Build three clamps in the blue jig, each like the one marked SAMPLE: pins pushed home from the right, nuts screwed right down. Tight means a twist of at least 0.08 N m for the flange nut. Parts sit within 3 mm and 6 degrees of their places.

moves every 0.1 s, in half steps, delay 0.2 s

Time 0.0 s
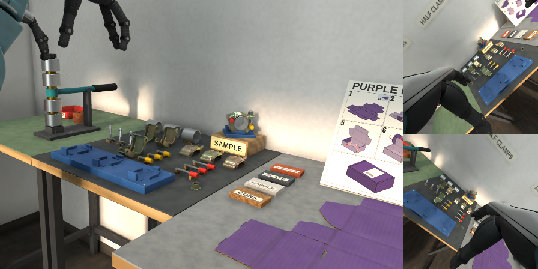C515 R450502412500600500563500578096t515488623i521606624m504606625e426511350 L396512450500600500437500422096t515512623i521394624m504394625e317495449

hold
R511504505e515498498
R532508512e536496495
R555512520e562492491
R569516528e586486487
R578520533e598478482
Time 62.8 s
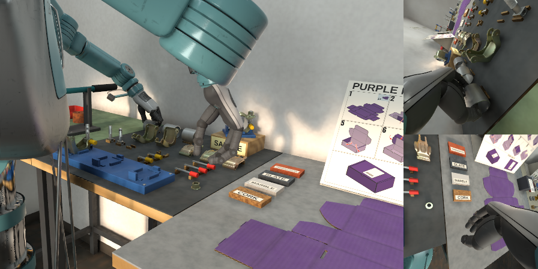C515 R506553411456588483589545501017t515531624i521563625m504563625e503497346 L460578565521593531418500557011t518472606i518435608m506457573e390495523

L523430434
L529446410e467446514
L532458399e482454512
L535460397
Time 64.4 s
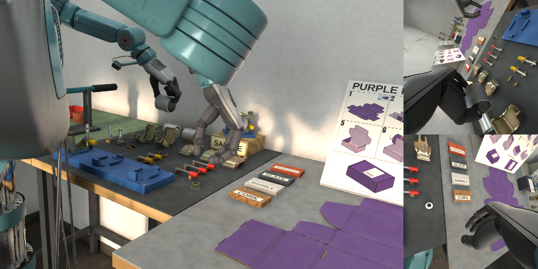C515 R506553411456588483590545501017t515531624i521563625m504563625e503497346 L478546512521593531418500557013t517473607i517433608m506457574e383479529

hold
B500500501
B499499504
B498499507
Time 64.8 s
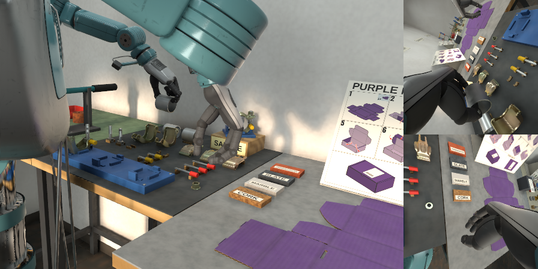C515 R506553411456588483590545501017t515531624i521563625m504563625e503497346 L478546512521593531418500557012t518473606i517433608m506457574e383479529

Lt499500500 B497499509
Li500501499 B496498510
B495498512
Lt499500501 B495498514
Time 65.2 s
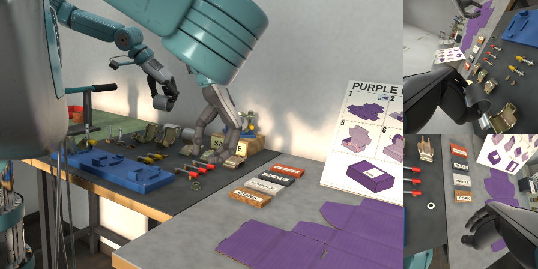C515 R505553413457588482589545503017t515531624i521563625m504563625e504497347 L475546513521593531417500556012t518473606i517433608m506457574e380479528

B495498516
B495497516
B494497516
B494497516
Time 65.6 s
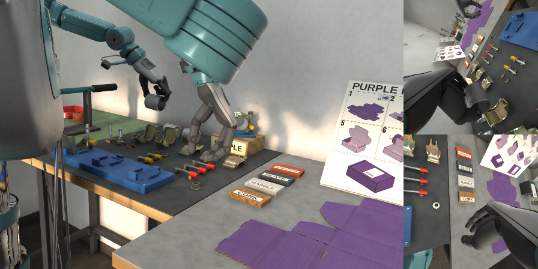C515 R502553415457588480589545507017t515531624i521563625m504563625e504497349 L468546514520593532415500552012t517473607i517434607m506457574e372479525

Li500499500 B495498516
Lt501500499 B495498515
B496498513
B496498512
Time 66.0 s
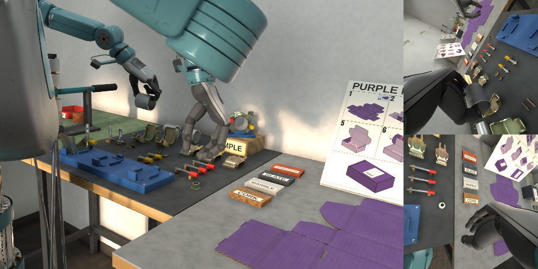C515 R500553417458588478589545511017t515531624i521563625m504563625e504497352 L462545514518593533412500548012t517473607i517434607m506457574e364479521

Li500501500 B497499510
B497499507
B498499505
hold
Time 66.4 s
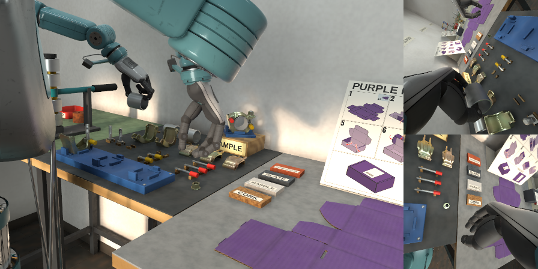C515 R497553420459588477588545515017t515531624i521563625m504563625e505497355 L455545515517593534410500544013t518473606i517433607m506457574e358479518

B500500501
Lt499499500 B499500502
B498499505
B498499508
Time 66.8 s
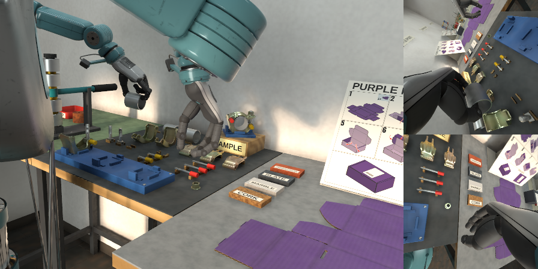C515 R497553421460588476588545516017t515531624i521563625m504563625e505497355 L453545515516593534410500544013t518473606i517433608m506457574e357479517

B497498510
B496498512
B495498513
B495498515
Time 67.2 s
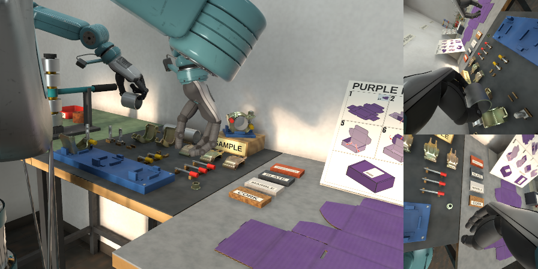C515 R496553422460588475588545517017t515531624i521563625m504563625e505497357 L450546516516593534409500542012t517472606i517433608m506457574e353479515

Lt500500501 B495498516
Li499501500 B495497516
B494497516
B494498516
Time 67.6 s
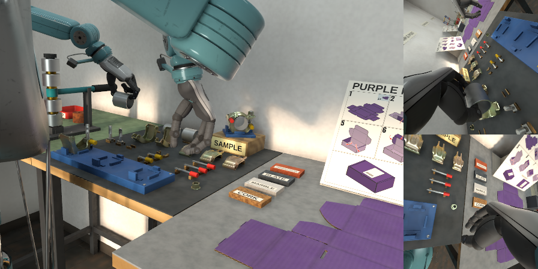C515 R493553424461588473587545521017t515531624i521563625m504563625e505497360 L443546516514593535407500537012t517472606i517433608m506457574e346479511

Lt500500499 B495498515
L500500500 B495498514
B496498513
B496498512
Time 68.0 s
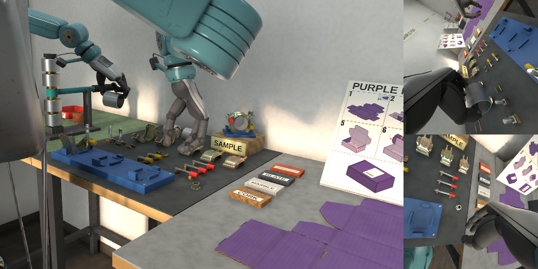C515 R489553427463588472586545526017t515531624i521563625m504563625e505497363 L435545516512593535406500533013t517473607i517433608m506457574e339479506

B497498510
B498499507
B498499504
Lt500499500 B499500502
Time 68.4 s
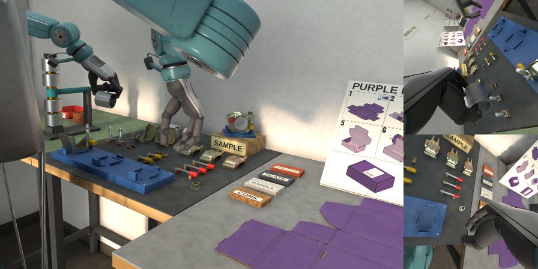C515 R487553428464588470585545529017t515531624i521563625m504563625e505497365 L430546515511593536404500529013t517473606i517434608m506457574e334479502

Li500500499 B499500503
B498499506
B497498510
B496498512
